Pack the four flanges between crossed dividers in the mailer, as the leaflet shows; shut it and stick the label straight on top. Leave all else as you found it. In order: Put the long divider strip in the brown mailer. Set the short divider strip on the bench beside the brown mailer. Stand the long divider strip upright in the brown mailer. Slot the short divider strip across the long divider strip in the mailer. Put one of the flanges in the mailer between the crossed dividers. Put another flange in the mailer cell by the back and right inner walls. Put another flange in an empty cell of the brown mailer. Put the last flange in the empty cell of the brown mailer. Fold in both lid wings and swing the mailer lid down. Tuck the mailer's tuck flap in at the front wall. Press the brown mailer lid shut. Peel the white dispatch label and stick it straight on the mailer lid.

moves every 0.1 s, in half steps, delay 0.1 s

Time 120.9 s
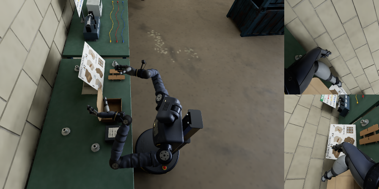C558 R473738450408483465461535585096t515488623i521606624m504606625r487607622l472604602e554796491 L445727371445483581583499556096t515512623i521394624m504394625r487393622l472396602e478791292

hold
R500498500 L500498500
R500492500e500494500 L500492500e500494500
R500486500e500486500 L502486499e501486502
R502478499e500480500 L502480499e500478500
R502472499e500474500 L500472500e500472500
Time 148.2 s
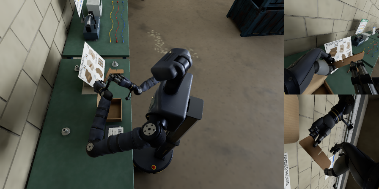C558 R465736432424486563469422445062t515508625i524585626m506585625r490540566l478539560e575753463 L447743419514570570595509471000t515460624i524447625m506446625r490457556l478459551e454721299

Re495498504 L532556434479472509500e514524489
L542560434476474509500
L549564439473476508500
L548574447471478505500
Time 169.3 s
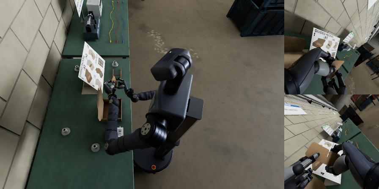C558 R463774444401504515515489598041t515518625i524573625m506575626r490541564l478539558e583766425 L460760438531526591594502467003t515463624i524445625m506445625r490459566l479461559e474749306

Rt500500499i500503500m500501500 Lt500499499i499501499m500500499
Lt501493497i499502498m500501498r500500499l500499499
Lt501488495i498504497m500503497r500500497l501500497
Lt501488496m500505498l501499497
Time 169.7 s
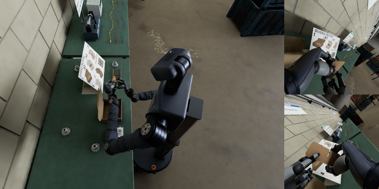C558 R463774444401504515515489598042t515518624i524575625m506575626r490541564l478539558e583766425 L460760438531526591594502467001t515462624i524447625m506446625r490459566l478461559e474749306

Rt500499501m500501500r500500502l501500501 Lr500500497
Lt501490497r500500497l501499498
Ll500500498
Lr500500497l500500498
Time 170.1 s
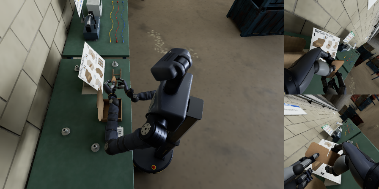C558 R463774444401504515515489598044t515517624i524576625m506576626r490541566l479539559e583766425 L460760438531526591594502467000t515460623i524447625m507447625r490459562l479460556e474749306

Rt500499500i500501500m500501500
Rt500491500i500509500m500509500 Lm499505497r500499497l500499498
hold
hold
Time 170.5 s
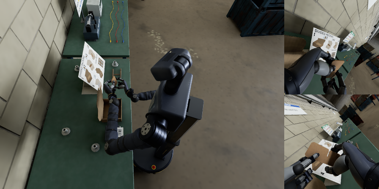C558 R463774444401504515515489598053t515513625i524580626m506581626r490541566l479539559e583766425 L460760438531526591594502467000t515460624i524447625m506447625r490459559l479460553e474749306

Ri500503500 Lr500499498l500499498
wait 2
Lr499499499
hold
R507500499
R516498498
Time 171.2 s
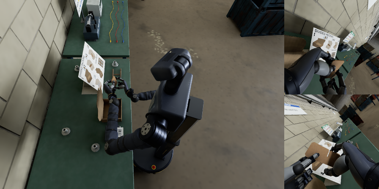C558 R463774444401504515515489598062t515508625i524585626m506585626r490541566l479539559e583766425 L460760438531526591594502467000t515460624i524447625m506447624r490457556l478458551e474749306

R530496499502498499500
R542494505503498495500
R531492527507494489500
R505490549512488483500
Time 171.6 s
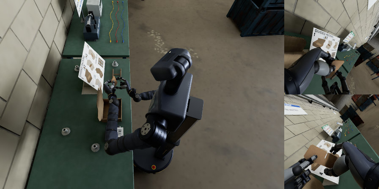C558 R469773445401507514513487598062t515508625i524585626m506585626r490541566l479539559e590764428 L460760438531526591594502467000t515460624i524447625m506447624r490457556l478458551e474749306

R486488567517484476500 L499502498498500504500
R480488574519482472500e505476580 L499504496495502507500
R481490576519482472500e504468589 L500506487490502513500
R486494577520482474500 L502508480484504522500
